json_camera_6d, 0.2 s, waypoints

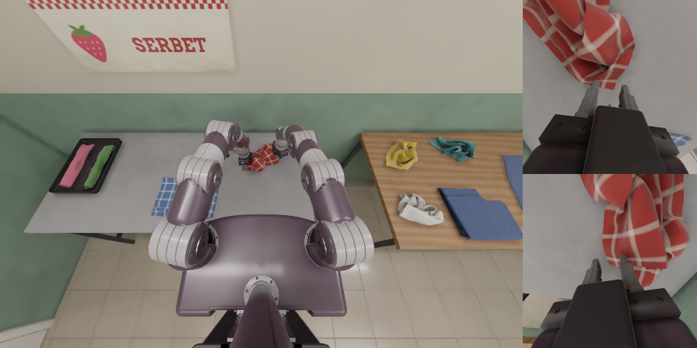R 103 -98 1043, -2 44 90, -45 -81 39, 36. L -94 -53 1020, 0 45 89, -2 89 -45, 39. Base. Head 0 62. Camera 1726, 0 -47 -88
{"right": {"position": [0.103, -0.098, 1.043], "rotation": [-0.895, 0.395, -0.207, -0.446, -0.808, 0.386], "gripper": 0.036}, "left": {"position": [-0.094, -0.053, 1.020], "rotation": [1.000, 0.023, -0.009, -0.024, 0.893, -0.450], "gripper": 0.039}, "base": [0.000, 0.000, 0.000], "head": [0.001, 1.083]}

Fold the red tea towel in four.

{"right": {"position": [0.104, -0.088, 1.054], "rotation": [-0.883, 0.417, -0.215, -0.468, -0.808, 0.356], "gripper": 0.036}, "left": {"position": [-0.094, -0.045, 1.033], "rotation": [0.999, 0.031, -0.012, -0.033, 0.900, -0.435], "gripper": 0.039}, "base": [0.000, 0.000, 0.000], "head": [0.001, 1.083]}
